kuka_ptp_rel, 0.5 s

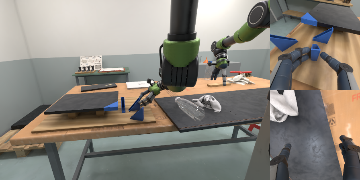R joints -4 54 21 3 -115 4, 658 -179 132, 0 0 -100, 100 0 0, 126, tips 0 -75 146, 12 74 147, -12 74 147. L joints -10 4 74 -67 -75 -149, 453 352 61, -34 76 -56, 91 41 0, 29, tips 0 23 145, 12 -22 147, -12 -24 146. Torso joints 788. Base. Camera -259 302 367, 94 11 -31, 10 -99 -3

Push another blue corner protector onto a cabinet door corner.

R: PTP_REL {A1 -0.02, A2 0.06, A3 -0.11, A4 0.00, A5 0.05, A6 0.02}
L: PTP_REL {A1 1.01, A2 -0.10, A3 -1.32, A4 -0.54, A5 1.44, A6 0.98}
L: GRIP(16.7)
L: SET_thumb({thumb_x 0.0, thumb_y -3.5, thumb_z 0.1})
L: SET_index({index_x 0.0, index_y 2.9, index_z 0.1})
L: SET_middle({middle_x 0.0, middle_y 5.9, middle_z 0.0})
